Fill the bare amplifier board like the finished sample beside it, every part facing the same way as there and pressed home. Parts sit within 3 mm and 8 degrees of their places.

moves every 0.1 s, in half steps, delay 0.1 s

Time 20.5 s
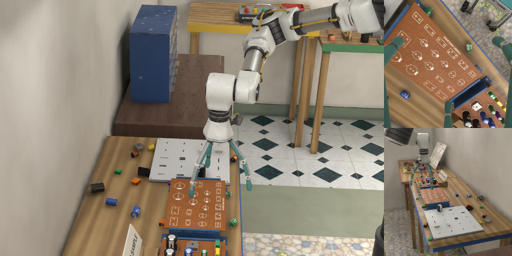C527 R526732618500600500522500402175t500404700i583548700m417548700e566643698

B479532479
B485523485
B492512491
hold
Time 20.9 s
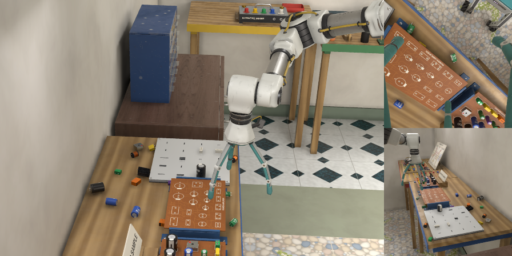C527 R539732615500600500516500401175t500404700i583548700m417548700e586642692

hold
hold
hold
hold
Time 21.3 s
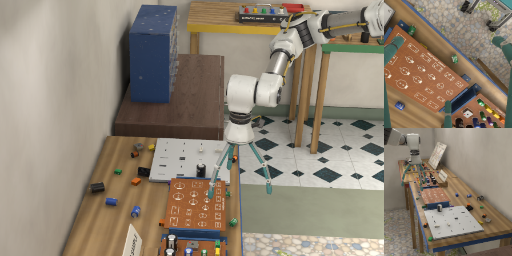C527 R538733617500600500516500401175t500404700i583548700m417548700e588642693

hold
hold
hold
hold
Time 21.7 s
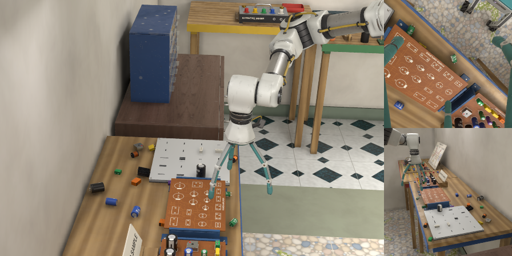C527 R538732616500600500516500401175t500404700i583548700m417548700e587643692

hold
R505496498504494509500
R510496499505486519500
R518496496512476532500
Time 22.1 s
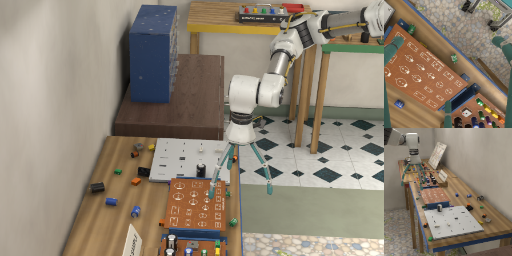C527 R538732616498600501518502402175t500404700i583548700m417548700e587643692

R523496497516468541500
R528500495521462549500
R532502495527458554500
R535506495533456555500
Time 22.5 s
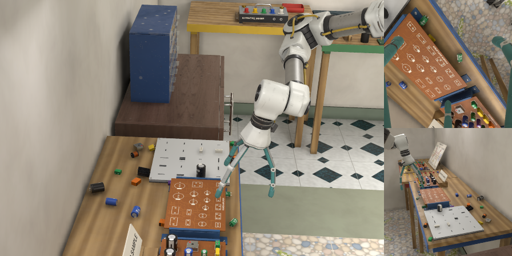C527 R540732617473596508534517407175t500404700i583548700m417548700e590645694

R535510495536458557500
R535516495539460557500
R535524495542462556500
R535530495547464554500
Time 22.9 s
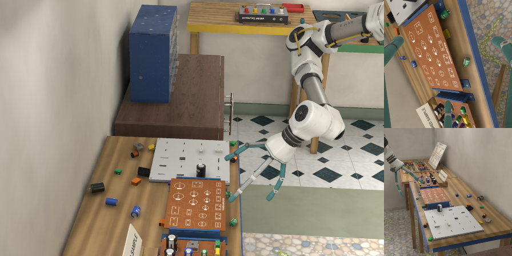C527 R544734617441579517544549425175t500404700i583548700m417548700e593652693

R535536495550468554500e501564441
R528542491553472553500e511576432
R522548489555476554500e535592435
R521556491556480552500e562606436
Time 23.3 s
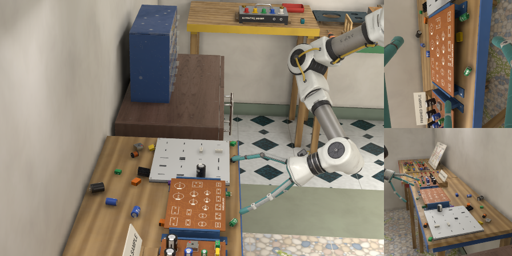C527 R547739617417551523536580452175t500404700i583548700m417548700e594664683

R524562495557482550500e577608440
R525560500554488547500e583596446
R523556504546492540500e581582450
R516548504538496531500e570562457
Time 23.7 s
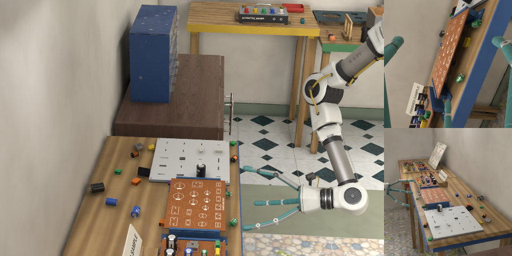C527 R549747617405516526512598484175t500404700i583548700m417548700e606682672

R509540505528498523500e555544467
R503524502e534526480
hold
R500502500502500501500
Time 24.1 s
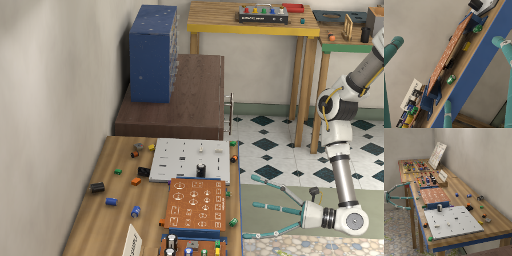C527 R551752617403500526500600499175t500404700i583548700m417548700e616692665

hold
hold
hold
hold
R502484497504498493500e502492524
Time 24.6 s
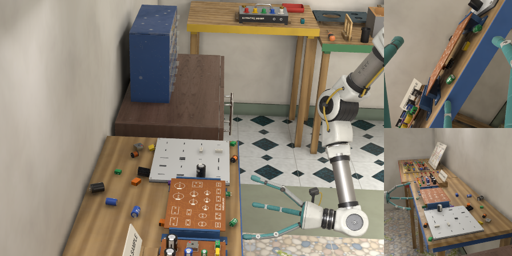C527 R551752618403500526500600500175t500404700i583548700m416548699e617692665

R499472493507494483500e500482544
R486458480511490469500e484466560
R467450472514486460500
R452442471516478452500
